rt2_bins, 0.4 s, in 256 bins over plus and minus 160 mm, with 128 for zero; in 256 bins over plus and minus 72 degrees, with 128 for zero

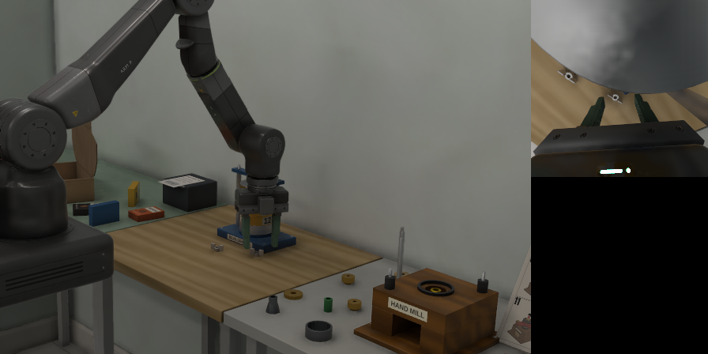R 573 -89 33, 0 0 -100, 89 -46 0, 54. Base. Camera -674 -1419 658, 66 70 -25, 73 -68 3

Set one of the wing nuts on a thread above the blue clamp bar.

0 128 128 114 128 128 128 130 128 128 128
